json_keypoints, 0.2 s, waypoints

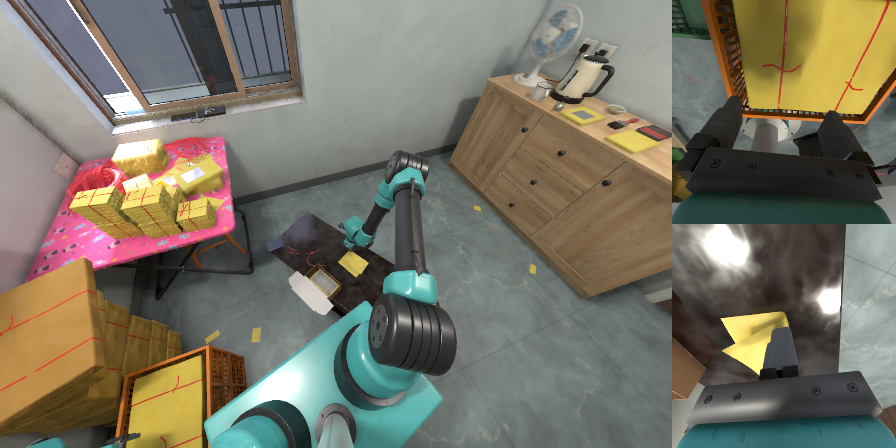R 461 -450 473, 0 1 -100, 22 -98 -1, 0. L 227 528 607, 0 0 -100, 93 -36 0, 94. Camera 30 -42 1492, 48 -34 -81, -58 -82 0
{"right": {"points": [461.6, -451.4, 593.2, 458.8, -440.7, 473.3, 463.3, -460.2, 473.1]}, "left": {"points": [227.0, 527.5, 726.5, 280.2, 507.1, 606.5, 173.9, 548.1, 606.5]}}

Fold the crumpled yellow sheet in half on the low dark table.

{"right": {"points": [465.6, -450.6, 576.2, 462.8, -439.9, 456.3, 467.5, -459.6, 456.1]}, "left": {"points": [227.1, 527.5, 726.6, 280.3, 507.0, 606.6, 174.0, 548.0, 606.5]}}
